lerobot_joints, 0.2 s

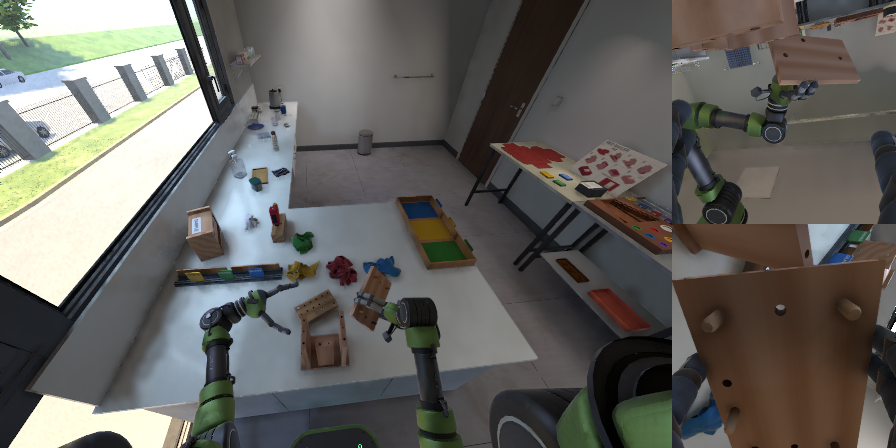R joints 5 -15 125 2 -92 -61, 470 -167 1088, 58 54 -61, 20 62 75, 113, tips 0 -64 146, 12 66 147, -12 66 147. L joints 18 3 80 -81 81 -24, 483 107 1122, -18 -98 -6, 94 -19 28, 126, tips 0 75 145, 12 -75 146, -12 -74 146. Torso joints 827. Base. Head -6 43. Camera 115 -8 1838, 72 -7 -69, -10 -99 0
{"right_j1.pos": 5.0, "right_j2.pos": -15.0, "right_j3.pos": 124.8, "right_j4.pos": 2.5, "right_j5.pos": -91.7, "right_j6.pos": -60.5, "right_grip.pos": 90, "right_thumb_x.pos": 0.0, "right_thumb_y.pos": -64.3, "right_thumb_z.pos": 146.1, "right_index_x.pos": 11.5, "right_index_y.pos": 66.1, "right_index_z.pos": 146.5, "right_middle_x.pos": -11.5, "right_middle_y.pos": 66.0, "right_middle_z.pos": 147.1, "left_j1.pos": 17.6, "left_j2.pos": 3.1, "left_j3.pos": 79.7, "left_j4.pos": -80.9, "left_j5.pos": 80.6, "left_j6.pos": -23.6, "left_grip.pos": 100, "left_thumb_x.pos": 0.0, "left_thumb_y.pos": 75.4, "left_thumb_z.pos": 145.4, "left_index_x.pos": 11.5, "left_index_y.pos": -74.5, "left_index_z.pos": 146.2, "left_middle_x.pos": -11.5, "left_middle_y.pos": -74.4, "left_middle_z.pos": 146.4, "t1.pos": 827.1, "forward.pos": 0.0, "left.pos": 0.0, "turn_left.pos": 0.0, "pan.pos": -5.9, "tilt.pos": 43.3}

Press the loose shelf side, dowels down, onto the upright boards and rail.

{"right_j1.pos": 6.7, "right_j2.pos": -14.8, "right_j3.pos": 127.1, "right_j4.pos": 18.6, "right_j5.pos": -94.9, "right_j6.pos": -51.3, "right_grip.pos": 78, "right_thumb_x.pos": 0.0, "right_thumb_y.pos": -19.3, "right_thumb_z.pos": 145.3, "right_index_x.pos": 11.5, "right_index_y.pos": 28.0, "right_index_z.pos": 147.8, "right_middle_x.pos": -11.5, "right_middle_y.pos": 28.9, "right_middle_z.pos": 149.1, "left_j1.pos": 14.1, "left_j2.pos": 8.3, "left_j3.pos": 72.2, "left_j4.pos": -76.9, "left_j5.pos": 83.4, "left_j6.pos": -28.8, "left_grip.pos": 100, "left_thumb_x.pos": 0.0, "left_thumb_y.pos": 75.4, "left_thumb_z.pos": 145.4, "left_index_x.pos": 11.5, "left_index_y.pos": -74.4, "left_index_z.pos": 146.2, "left_middle_x.pos": -11.5, "left_middle_y.pos": -74.4, "left_middle_z.pos": 146.1, "t1.pos": 827.1, "forward.pos": -0.1, "left.pos": 0.0, "turn_left.pos": 0.0, "pan.pos": -5.9, "tilt.pos": 43.3}
